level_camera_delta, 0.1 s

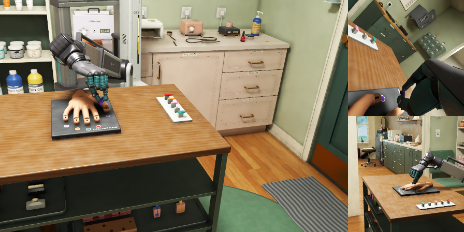R -216 442 1021, 24 90 -35, 82 -39 -42, 0, tips 15 35 122, 16 63 122, 7 32 73, -8 29 66, -17 31 58. Camera 524, 3 44 90, 100 -6 0

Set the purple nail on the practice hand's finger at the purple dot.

R502503510485486512500t501508498i501494499m500500500r500500498l501500501
